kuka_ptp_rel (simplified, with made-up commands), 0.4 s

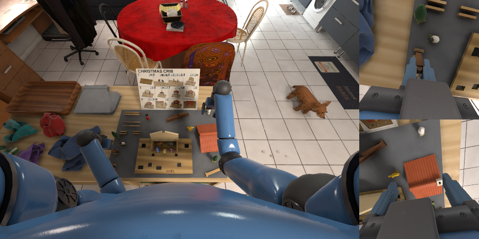R joints -4 18 97 0 -109 4, 553 -186 210, 10 0 -99, 0 -100 0, 94. L joints 36 -6 108 6 -94 -35, 375 402 112, 18 0 -98, 0 -100 0, 15. Torso joints 801. Base. Head 0 60. Camera 97 0 910, 50 0 -87, 0 -100 0

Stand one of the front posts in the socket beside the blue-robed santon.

L: PTP_REL {A1 -0.05, A2 0.32, A3 1.75, A4 0.02, A5 -2.07, A6 0.26}
L: GRIP(0.0)
